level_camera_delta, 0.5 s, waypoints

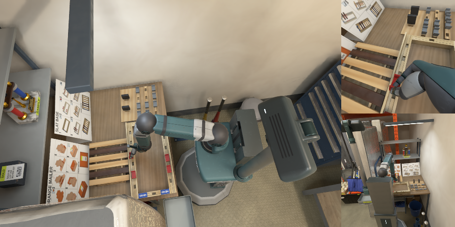R -315 1522 364, -49 67 -55, -6 61 79, 0, tips 15 36 125, 16 53 126, 7 43 68. Base. Camera 1640, -3 91 40, 100 3 0

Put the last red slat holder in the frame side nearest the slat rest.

R500517468500500499500t501503499i500496499m500500500 B500500500
